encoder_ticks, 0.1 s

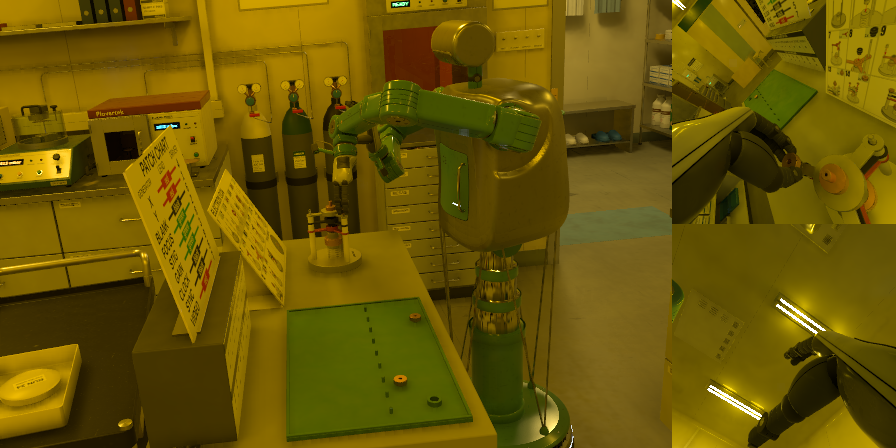R joints 41 70 -81 139 -105 -93 111, 377 -251 347, 93 0 36, -36 0 93, 96, tips 15 -12 123, 21 106 124, 4 106 125. L joints 117 -1 -114 85 97 -102 154, 470 55 176, 0 0 -100, -25 -97 0, 17, tips 16 -29 125, 24 -60 126, 6 -61 125. Torso joints 328. Base. Camera 850 1747 702, -20 -93 -31, -97 23 -8
2519,2849,1122,3633,851,992,3314,96,15,-12,123,21,106,124,4,106,125,3374,2040,752,3021,3155,883,3801,17,16,-29,125,24,-60,126,6,-61,125,328,0,0,2048

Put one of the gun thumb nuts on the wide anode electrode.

2519,2849,1122,3633,851,992,3315,96,15,-12,123,21,106,124,4,106,125,3371,2039,750,3026,3151,887,3802,2,17,-39,122,23,-54,124,6,-57,123,328,0,0,2048
